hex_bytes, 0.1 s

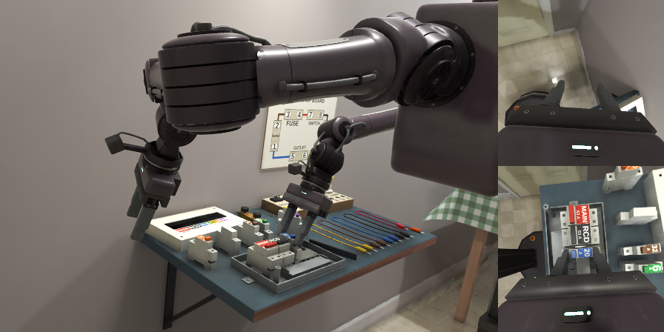R 144 381 973, -34 89 -30, -68 -1 74, 43. L -176 301 757, -31 94 12, -35 -23 91, 63. Base. Camera 458, 3 22 97, 99 -12 0

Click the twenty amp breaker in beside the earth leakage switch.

7F87F68037FE7DF7FEBA68008008008008008006D7800800800
